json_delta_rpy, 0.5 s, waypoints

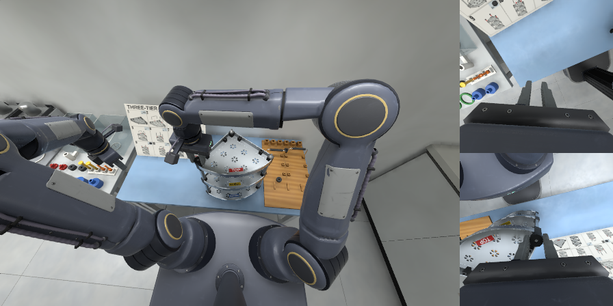R 300 137 337, 0 0 -100, 13 99 0, 26. L 309 476 231, 0 0 -100, -50 -86 0, 20. Base. Camera 42 8 784, 55 4 -84, 8 -100 0

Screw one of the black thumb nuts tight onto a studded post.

{"right": {"position": {"x": 0.0, "y": 0.0, "z": -2.0}, "rotation": {"roll": -0.1, "pitch": -0.1, "yaw": -36.3}, "grip": 0.18}, "left": {"position": {"x": 0.0, "y": -0.6, "z": 0.2}, "rotation": {"roll": -0.1, "pitch": 0.2, "yaw": -0.4}}, "base": {"forward": 0.1, "left": 0.2, "turn_left": 0.0}}
